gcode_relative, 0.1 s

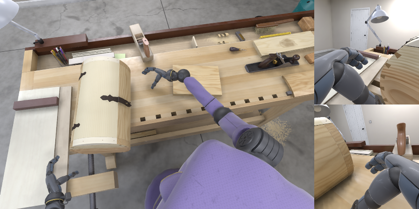R 580 -429 1009, 44 69 -58, 87 -48 9, 83, tips 17 -11 104, 26 92 107, 7 92 107. L 596 159 1073, 20 -76 -62, -96 -3 -26, 83, tips 17 11 104, 26 -92 107, 7 -92 107. Camera 238 17 1901, 22 -35 -91, -83 -56 1

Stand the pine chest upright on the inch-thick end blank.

T1 G91 G1 X17.8 Y5.0 Z0.1 A0.2 B-0.1 C0.5 S82.6
T2 G91 G1 X6.0 Y-5.9 Z-11.1 A-1.2 B4.4 C-1.3 S82.6
